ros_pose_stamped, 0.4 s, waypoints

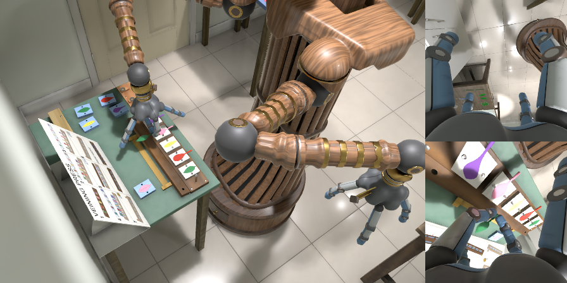R 540 -80 84, -3 24 -97, -11 97 24, 3, tips 0 -11 179, 142 0 161, 0 11 179, -139 0 163. L 148 626 346, 0 0 -100, 68 -74 0, 195, tips 0 110 179, 110 0 179, 0 -110 179, -110 0 179. Camera 831 804 1383, -31 -47 -83, -88 48 6
right_pose: {position: {x: 0.5402, y: -0.0804, z: 0.0843}, orientation: {x: 0.056, y: -0.991, z: -0.119, w: 0.007}}
right_gripper: {position: 0.0028}
right_thumb: {thumb_x: 0.0000, thumb_y: -0.0113, thumb_z: 0.1790}
right_index: {index_x: 0.1421, index_y: 0.0000, index_z: 0.1611}
right_middle: {middle_x: -0.0003, middle_y: 0.0111, middle_z: 0.1787}
right_ring: {ring_x: -0.1393, ring_y: 0.0000, ring_z: 0.1633}
left_pose: {position: {x: 0.1483, y: 0.6260, z: 0.3456}, orientation: {x: -0.931, y: -0.364, z: 0.000, w: 0.001}}
left_gripper: {position: 0.1954}
left_thumb: {thumb_x: 0.0000, thumb_y: 0.1098, thumb_z: 0.1788}
left_index: {index_x: 0.1098, index_y: 0.0000, index_z: 0.1788}
left_middle: {middle_x: 0.0000, middle_y: -0.1098, middle_z: 0.1788}
left_ring: {ring_x: -0.1098, ring_y: 0.0000, ring_z: 0.1788}

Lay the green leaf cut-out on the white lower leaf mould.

right_pose: {position: {x: 0.4689, y: 0.0499, z: 0.0774}, orientation: {x: 0.061, y: -0.991, z: -0.122, w: 0.012}}
right_gripper: {position: 0.0000}
right_thumb: {thumb_x: 0.0000, thumb_y: -0.0097, thumb_z: 0.1776}
right_index: {index_x: 0.1425, index_y: 0.0000, index_z: 0.1610}
right_middle: {middle_x: -0.0003, middle_y: 0.0086, middle_z: 0.1776}
right_ring: {ring_x: -0.1393, ring_y: 0.0000, ring_z: 0.1634}
left_pose: {position: {x: 0.1481, y: 0.6266, z: 0.3450}, orientation: {x: -0.931, y: -0.364, z: 0.000, w: 0.000}}
